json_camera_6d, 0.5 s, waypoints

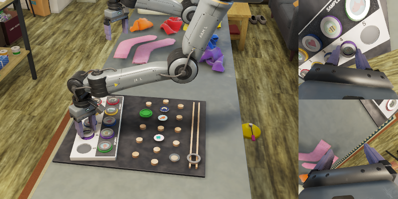R -151 -308 1580, 1 83 56, -69 41 -60, 94. L -239 116 1285, 1 83 56, -71 40 -58, 47. Base. Camera 859, -1 -83 -56
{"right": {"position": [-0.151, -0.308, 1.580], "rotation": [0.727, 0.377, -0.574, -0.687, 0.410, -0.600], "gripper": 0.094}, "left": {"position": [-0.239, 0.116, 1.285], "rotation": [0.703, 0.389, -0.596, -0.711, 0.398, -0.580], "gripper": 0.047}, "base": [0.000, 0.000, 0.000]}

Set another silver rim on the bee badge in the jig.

{"right": {"position": [-0.151, -0.308, 1.580], "rotation": [0.727, 0.377, -0.574, -0.687, 0.410, -0.600], "gripper": 0.094}, "left": {"position": [-0.239, 0.121, 1.288], "rotation": [0.703, 0.389, -0.596, -0.711, 0.398, -0.579], "gripper": 0.037}, "base": [0.000, 0.000, 0.000]}
